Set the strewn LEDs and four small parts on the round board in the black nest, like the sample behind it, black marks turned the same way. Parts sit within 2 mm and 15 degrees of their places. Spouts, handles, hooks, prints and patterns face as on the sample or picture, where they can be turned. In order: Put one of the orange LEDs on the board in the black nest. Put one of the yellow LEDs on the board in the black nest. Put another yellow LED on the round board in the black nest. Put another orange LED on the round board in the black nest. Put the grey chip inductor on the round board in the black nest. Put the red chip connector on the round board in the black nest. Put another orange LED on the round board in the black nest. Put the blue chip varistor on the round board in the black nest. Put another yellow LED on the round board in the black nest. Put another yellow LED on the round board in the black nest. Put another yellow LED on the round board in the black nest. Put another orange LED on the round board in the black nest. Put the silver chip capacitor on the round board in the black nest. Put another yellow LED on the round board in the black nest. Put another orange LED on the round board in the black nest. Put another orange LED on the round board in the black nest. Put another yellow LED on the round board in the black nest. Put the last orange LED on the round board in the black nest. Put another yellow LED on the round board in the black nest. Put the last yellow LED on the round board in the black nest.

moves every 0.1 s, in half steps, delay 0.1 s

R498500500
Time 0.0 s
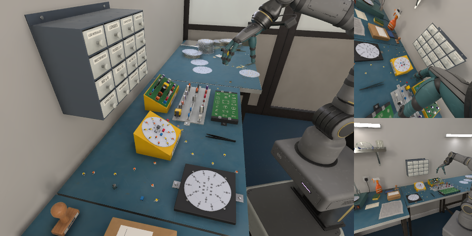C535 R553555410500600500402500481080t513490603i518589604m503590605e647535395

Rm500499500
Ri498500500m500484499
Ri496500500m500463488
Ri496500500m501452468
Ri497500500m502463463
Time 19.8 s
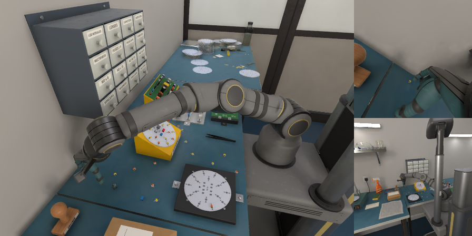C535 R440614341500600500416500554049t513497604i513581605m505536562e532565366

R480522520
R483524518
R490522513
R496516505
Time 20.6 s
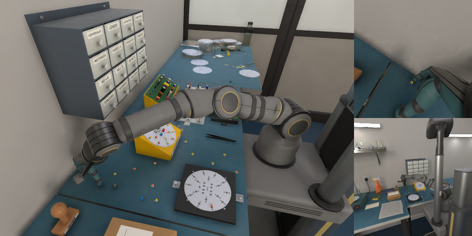C535 R437620343500600500416500555049t513497604i513581605m505536562e531569366

R510500493
R514500489
R516498488
R516498488
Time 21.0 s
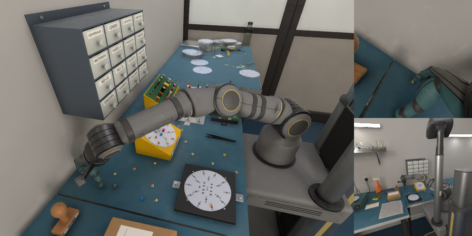C535 R439620342500600500416500554049t513497604i513581605m505536562e532566366

R516498488
R515498486
R516498485
R516498485
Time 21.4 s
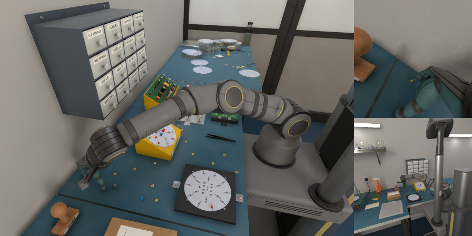C535 R441620339500600500416500555049t513497604i513581605m505536562e533564366

R518498487
R518498487
R516498488
R516500488
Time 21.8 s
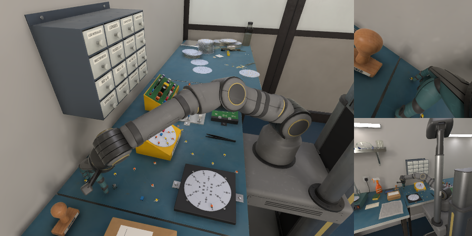C535 R444620337500600500416500554049t513497604i513581605m505536562e534562366

R516498488
R518498487
R516498485
R515500486
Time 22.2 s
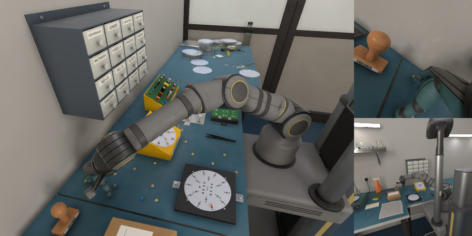C535 R447620334500600500416500554049t513497604i513581605m505536562e535560366

R516498488
R516498488
R516498488
R511500492
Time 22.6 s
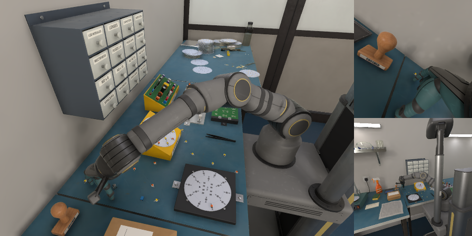C535 R449619332500600500416500555049t513497604i513581605m505536562e536559365

hold
hold
hold
R500490500t500501499i500498498
R500482500t500505495i500492490
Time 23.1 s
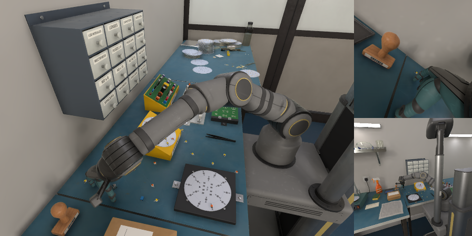C535 R450620331500600500416500555048t513497604i513581605m505536562e536558365

R500476500t500511488i500489486
R500478503t500511487i500490488
R496484505t500511490i500491494
R493492510t501510496i501490499
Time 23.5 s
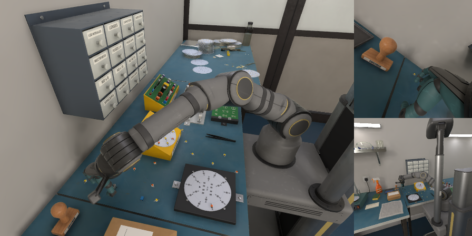C535 R450616331500600500416500554029t513510592i513567592m505536562e536557365

R488498514t501510499i501490500
R485502516t501504500i501495500
R483504518i501496500
R482506516i500498500
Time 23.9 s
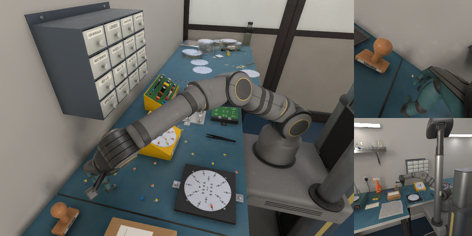C535 R448616333500600500416500554017t514517591i514558592m505536562e536559365

R483508518t500501500
R484508515t500504500
R486506515t499502500
R488506511t500502499i501498499m500500499
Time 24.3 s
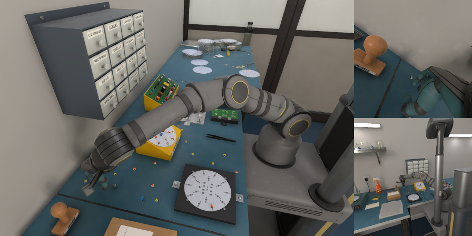C535 R445618336500600500416500554014t514520591i514557592m505536562e534561365

R492504509t500502500i500500499m500500501
R496502505t500502499i500498499m501500500
Rt500502500i499501500m500500501
R500500503t500501500i500501501
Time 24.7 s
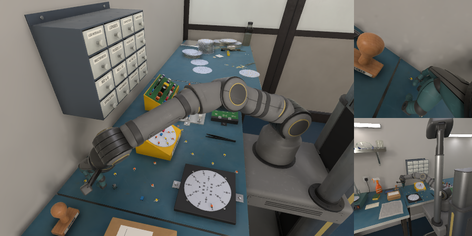C535 R444618336500600500416500554011t514522590i514556591m506536562e534562365

hold
hold
hold
R498498504500496500500e497500510
R494498505500490500500e497500512
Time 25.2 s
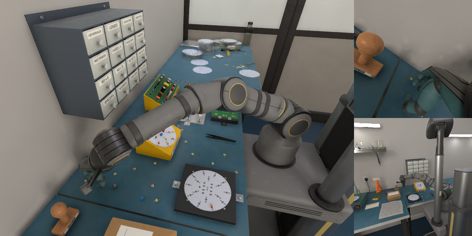C535 R444619337500600500416500554012t514522591i514557592m505536563e534562366

R488498507500482500500e496500518
R483498508500476500500
R479496508500470500500
R476496511498466501500
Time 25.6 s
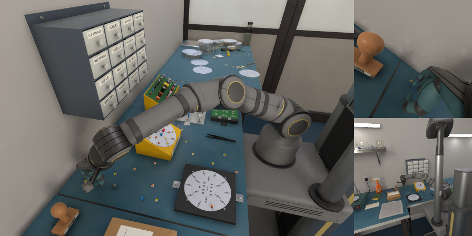C535 R442618338500600500411500546012t514522591i514557592m505536563e533562369

R471496512498462501500
R470498513498462501500
R472498513500466500500
R477502512500474500500
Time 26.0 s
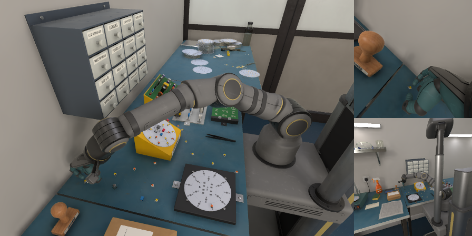C535 R437618339500600500403500526012t514522591i514557592m505536563e532564372

R483506510500484500500
R487510510
R492508509500496500500
hold
